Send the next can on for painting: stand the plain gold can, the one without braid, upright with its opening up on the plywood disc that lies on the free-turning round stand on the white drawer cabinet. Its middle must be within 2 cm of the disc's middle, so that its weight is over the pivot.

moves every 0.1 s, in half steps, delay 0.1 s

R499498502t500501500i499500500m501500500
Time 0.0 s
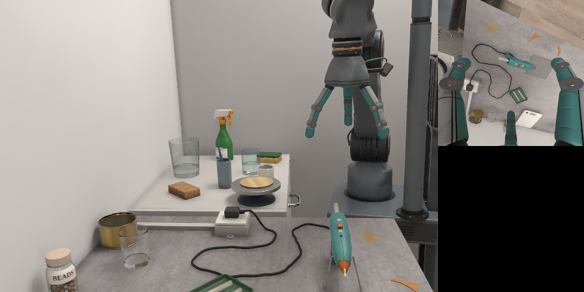C513 R565544468500600500467500405142t500418647i571541647m429541647e595507536

R492500506t500505500i496498500m504498500
R482504511
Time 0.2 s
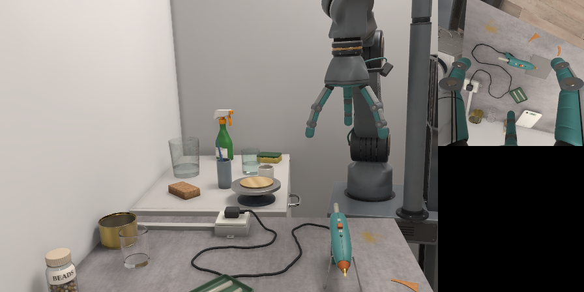C513 R564544468500600500467500405142t500420647i569540647m431540647e595507536

R461508521499500504500t500502500i499500500m501500500
R441514530499500510500t500510503i487492504m513492504
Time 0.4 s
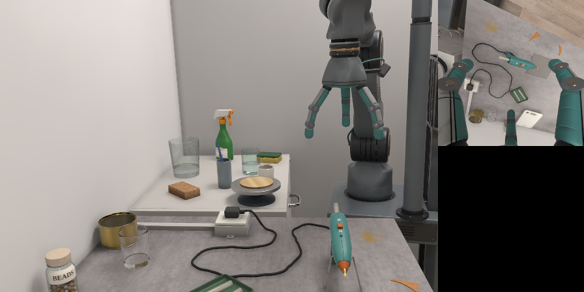C513 R562545469500600500467500405139t500423647i567539647m433539647e594507537

R418520542498502518500t500501500i499499500m501499500
R401524548497504528500t500510502i486491503m514491503
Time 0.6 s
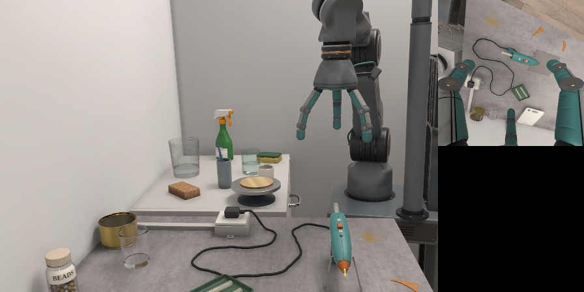C513 R555547472495600500467498406126t500428648i561535649m439535649e593505540

R391528553495506539500t500497499i503502499m497502499
R388530557493506544500t500508501i489494501m511494501
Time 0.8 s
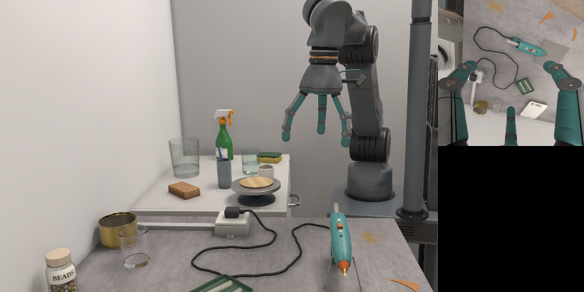C513 R546549476486599499466494406119t500430649i558533650m442533650e593503544

R386532556495504547500t500494498i508505497m492505497
R386532556495504547500
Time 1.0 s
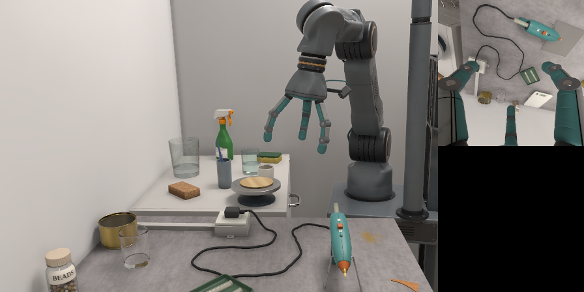C513 R535552481472596497466488407117t500431649i556533649m444533649e594500549

R386534554495504547500
R386534554495506547500
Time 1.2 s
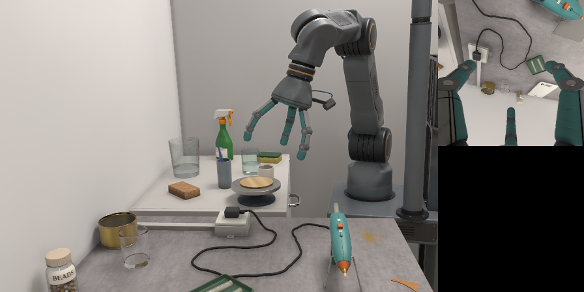C513 R525555486460591496467482407133t500425647i564537647m436537647e595498553

R385536552494506549500
R385538552494506549500
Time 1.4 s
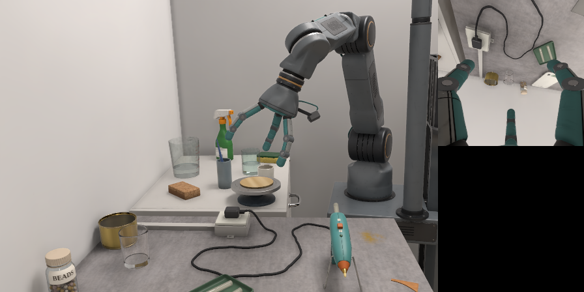C513 R515558490448585496468476408135t500424647i565538647m435538647e594497556

R385542552495504547500
R385542552495504547500
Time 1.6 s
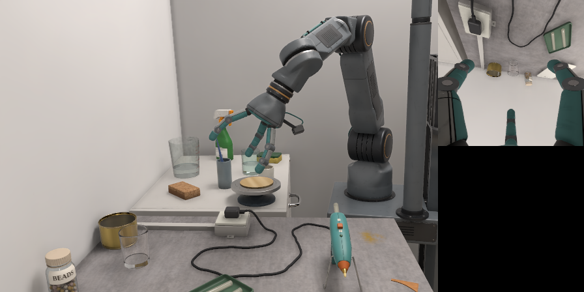C513 R504562494436577496470470409135t500424647i565538647m435538647e593497557

R386546550495504547500
R386548548495504547500
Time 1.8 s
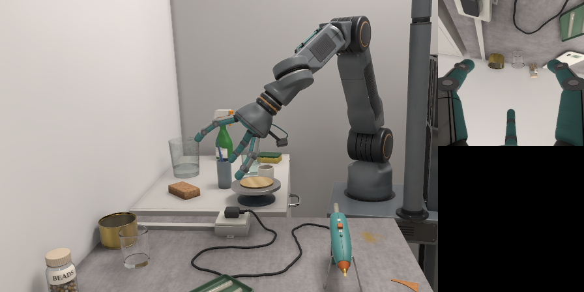C513 R494565499426567495473465410135t500424647i565538647m435538647e590498557

R387550546493504544500
R388552544495504540500
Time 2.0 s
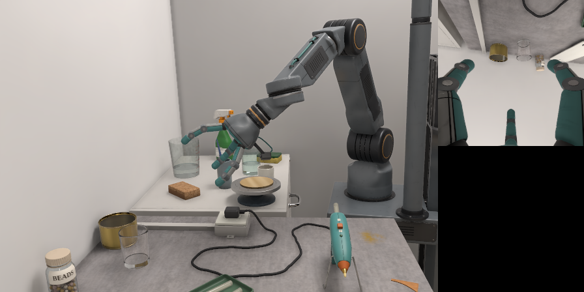C513 R484569503418557496477460411135t500424647i565538647m434538647e586500556

R386554541495502532500
R385556539497502522500
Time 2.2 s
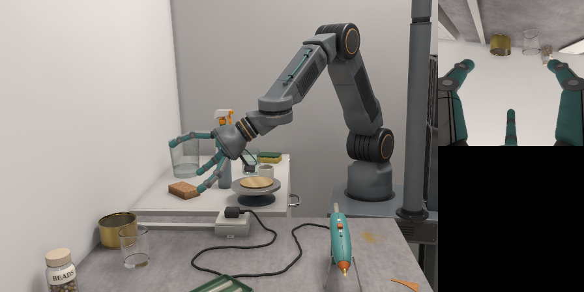C513 R474574506413549496480457412135t500424647i565538647m434538647e580503554

R385558539
R385560539
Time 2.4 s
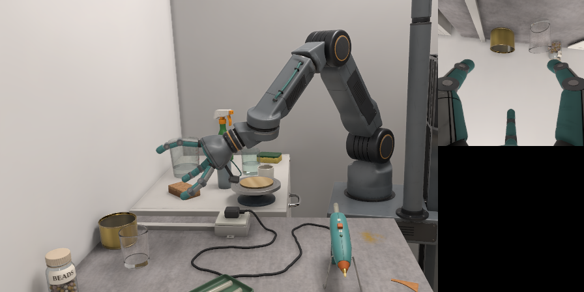C513 R464579509411545496482455412135t500424647i565538647m434538647e572508553

R393560535
R406558529
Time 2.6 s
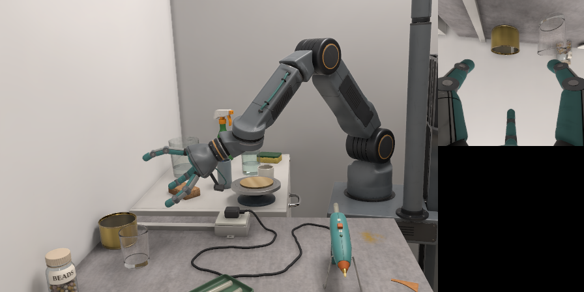C513 R455584512411545496482455412135t500424647i565538647m434538647e565513553

R425548521
R447536513
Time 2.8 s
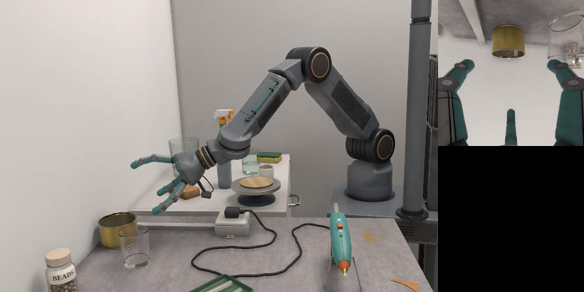C513 R447589514411544496482455412135t500424647i565538647m434538647e559518552

R470520509
R486508504
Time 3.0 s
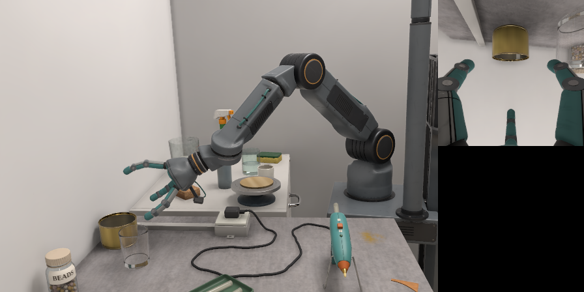C513 R444592515410544496482455413135t500424647i565538647m434538647e557521552

hold
hold
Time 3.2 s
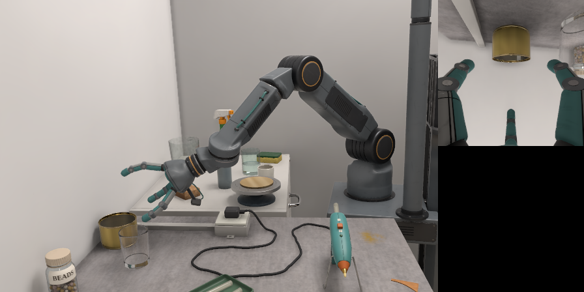C513 R443592515410544496482455412135t500424647i565538647m434538647e556521552

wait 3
R503496503
hold
hold
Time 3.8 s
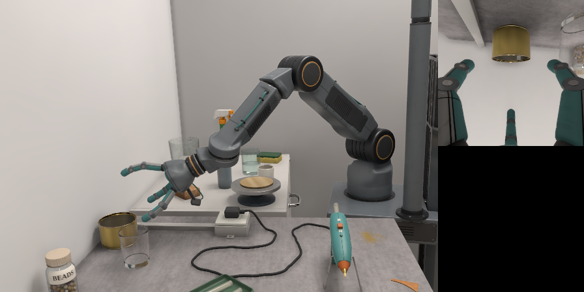C513 R443592515410544496482455412135t500424647i565538647m434538647e556521552

hold
R499498502
R489504501
R477514500
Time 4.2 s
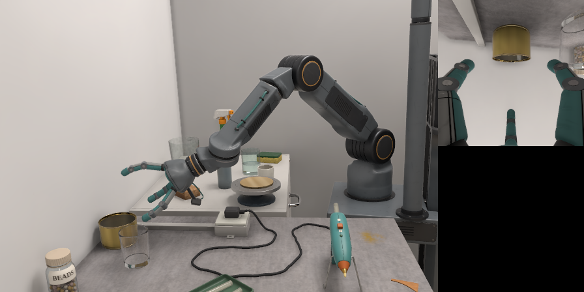C513 R443592515410544496482455412135t500424647i565538647m434538647e556521552

R454532499499500502500
R435544499
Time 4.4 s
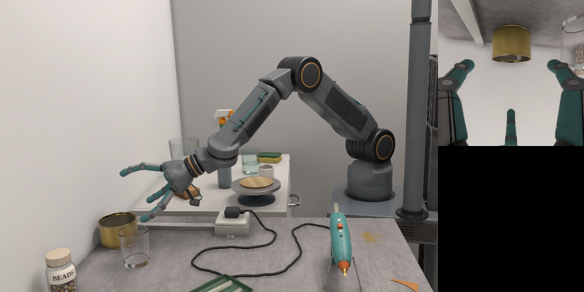C513 R440594515410544496482455412135t500424647i565538647m434538647e553524551

R427546498501500504500
R429542499
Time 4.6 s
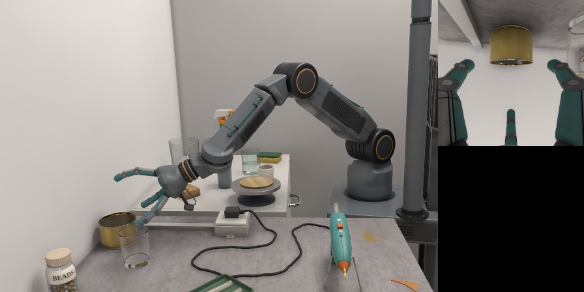C513 R435598515410544496482455413135t500424647i565538647m434538647e549531550

R444532498
R458522500
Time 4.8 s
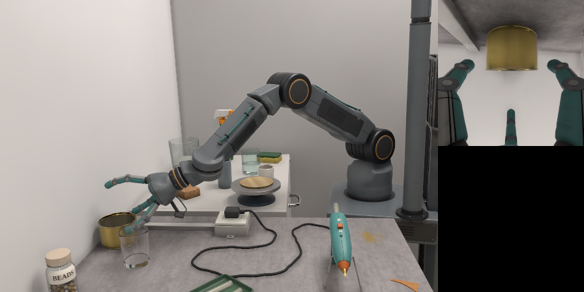C513 R429601514410543496483455412135t500424647i565538647m434538647e545536550

hold
R491502501
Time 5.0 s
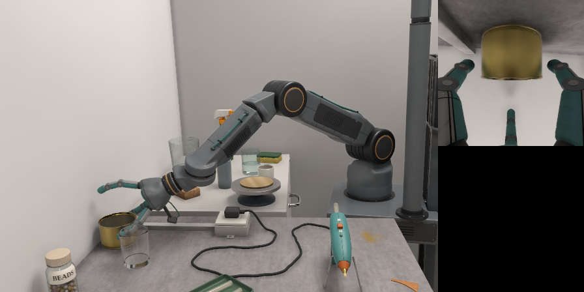C513 R425603514410543496483455412135t500424647i565538647m434538647e543539550

hold
hold
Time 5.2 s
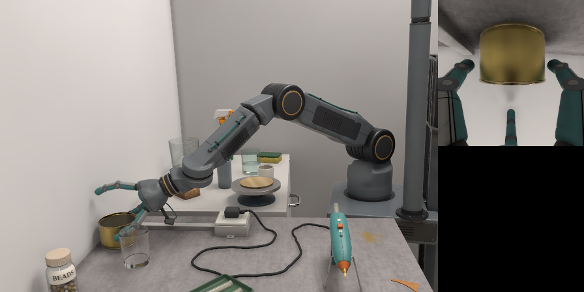C513 R424604514410542496483455412135t500424647i565538647m434538647e543540550

hold
Rt500507500i495497500m505497500
Rt500513500i490494500m510494500
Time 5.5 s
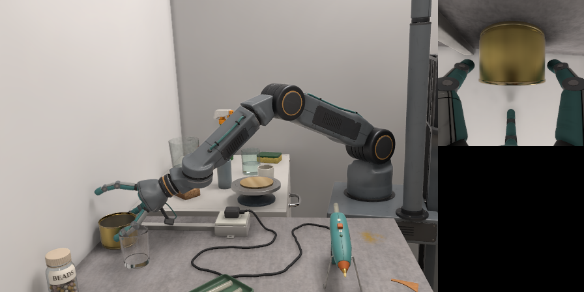C513 R424604514409542496483455412135t500424647i565538647m435538647e543540550

Ri490494500m510494500
Rt500507500i491494500m509494500
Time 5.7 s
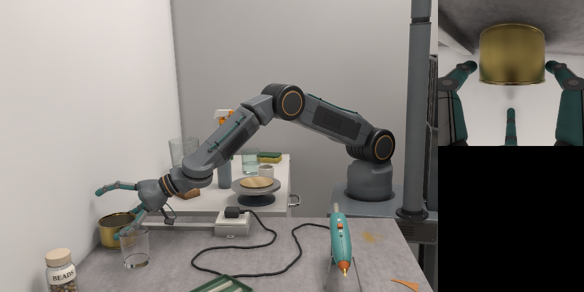C513 R424604514409542496483455412118t500434647i558534647m442534647e543540549

Rt500502500i495497500m510494500
Rt500492500i502501500m510494500
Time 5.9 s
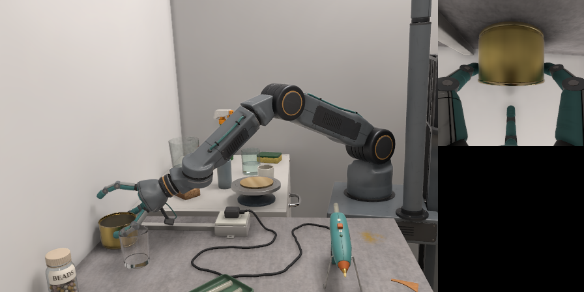C513 R424604514409542496483455412110t500436647i555532647m447530647e543540549

Rm510495500
Rt500502500i496497500m501500500
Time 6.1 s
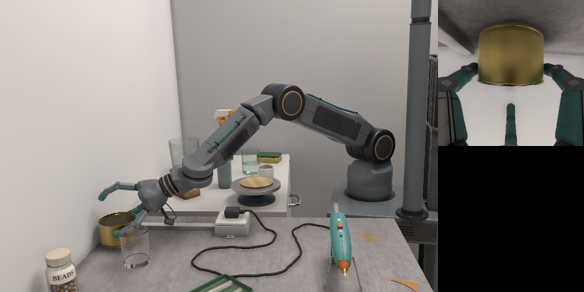C513 R424604514409542496483455412109t500431647i556533647m453527647e543540549

Rt500511501i488493501m505498500
Rt500509500i497498500m504498500
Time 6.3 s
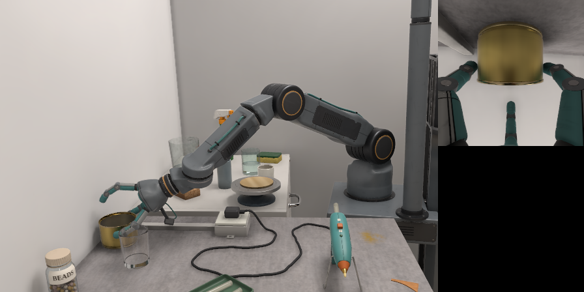C513 R424604514409542496483455412105t500432647i554532647m455526647e543540549

Rt500502500i501500500
Rt500506500i496495500m503498499
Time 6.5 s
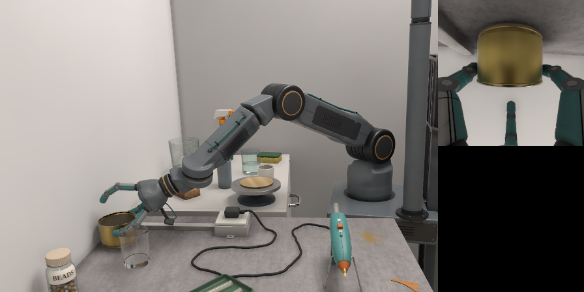C513 R424604514409542496483455412101t500435647i553533647m458524647e543540549

Rt500509500i488491500m507496498
Rt500513500i483489500m510494498
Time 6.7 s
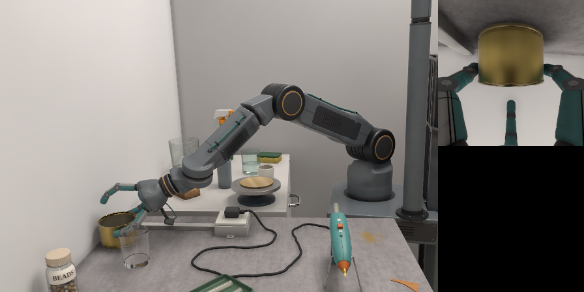C513 R424604514409542496483455412099t500436647i554533646m460523646e543540549

R502494501
R502484501i487487501
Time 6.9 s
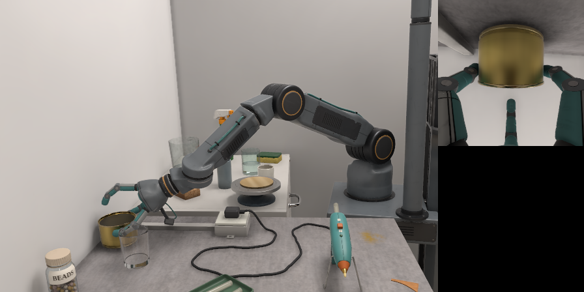C513 R424604514409542496483455412092t500437647i550534646m466520645e543540549

R504470501i490485500
R510448501
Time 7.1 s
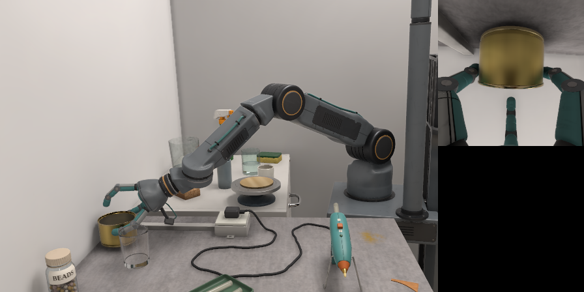C513 R424602514409542496483455412090t500437646i549535647m469518645e543539550

R520426503
R538406507500504500500
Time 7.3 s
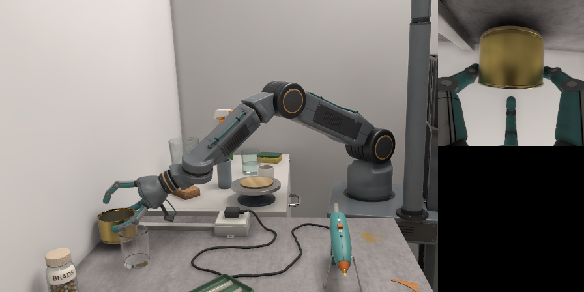C513 R425598514409542496483455412090t500437646i550534647m469518645e545535550

R558398516500510500500
R579404529498518499500i491484500
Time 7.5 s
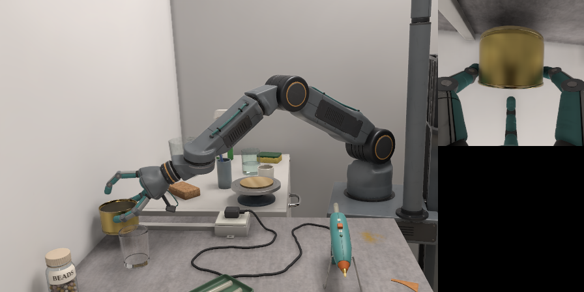C513 R428590515409542497482455413090t500437646i550534647m469518645e549529551

R594418541500524500500
R606438553500528500500
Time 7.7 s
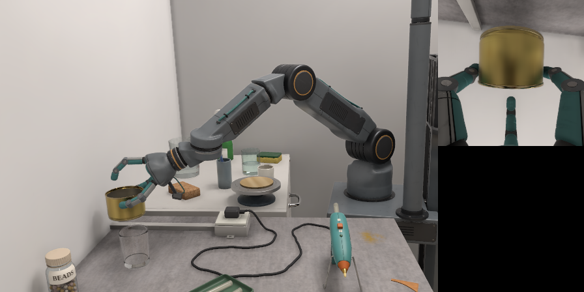C513 R435582517409542501478455414090t500437646i551534647m469518645e556521553

R612456562500530500500
R615472567500530500500
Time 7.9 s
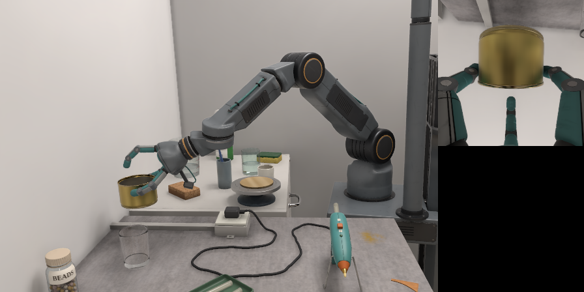C513 R444577522410542509471455416090t500437646i551533647m469518645e563514554

R615484571501530498500
R614492573501532498500
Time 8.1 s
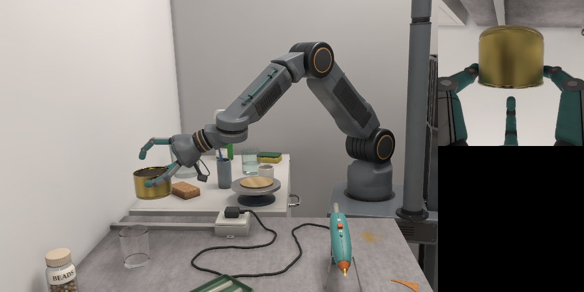C513 R454575528411542516464454419090t500437646i551533647m469518645e569509556

R614496575500532500500
R614498575500532500500
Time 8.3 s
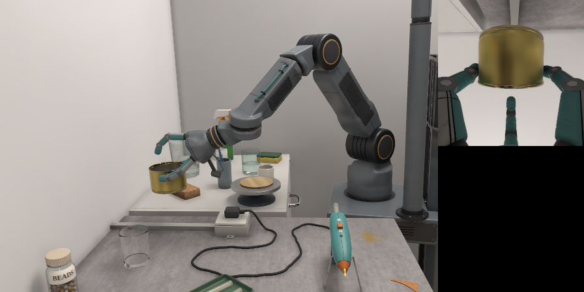C513 R466574536413542526455455423090t500437646i551533647m469518645e574504558

R614498575500532500500
R614500575500532500500
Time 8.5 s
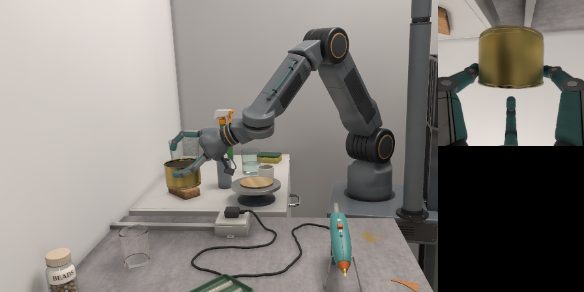C513 R473574541415542532450454426090t500437646i551533647m469518645e580501560

R613500572501532498500
R612500574501532498500
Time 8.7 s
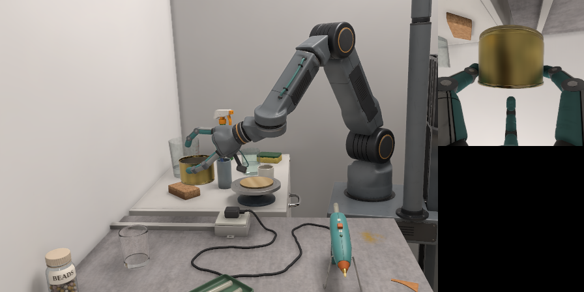C513 R483574547418542539444454431090t500437646i551533647m469518645e584498562

R612500574500532500500
R611500576500530500500
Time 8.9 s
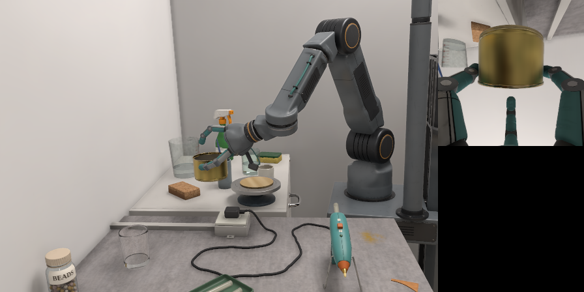C513 R493574553422542546438455436090t500437646i551533647m469518645e589496564

R612502574500530500500
R611508576500526500500
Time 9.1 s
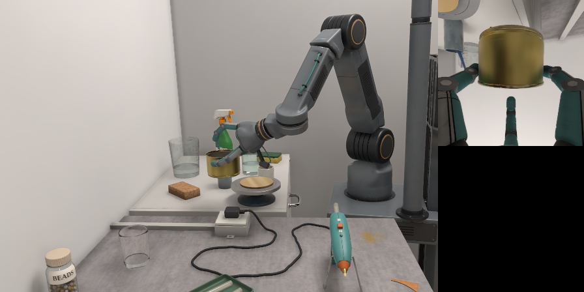C513 R503574560426542552433454442090t500437646i551533647m469518645e593494566

R608516575500522500500
R592532570
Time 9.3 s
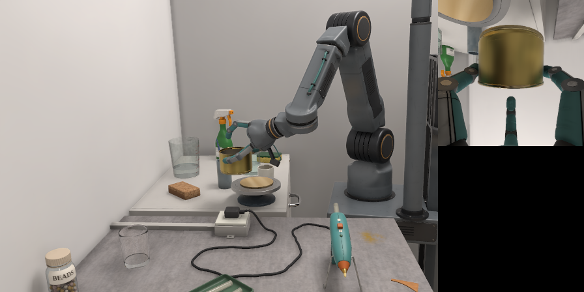C513 R512575566430542558429454447090t500437646i551533647m469518645e598492569

R570544560
R541548540501504498500
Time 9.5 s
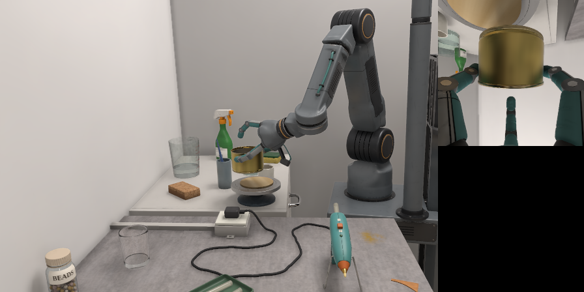C513 R520578572432542560427454449090t500437646i551533647m469518645e600491570

R518542523
R503528510t500512501i491484500
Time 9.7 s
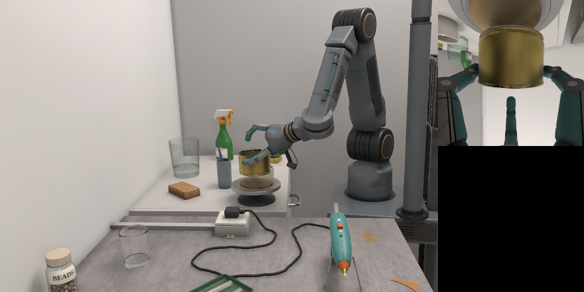C513 R524582576433542561426455450090t500437646i551533647m469518645e598492569

hold
hold
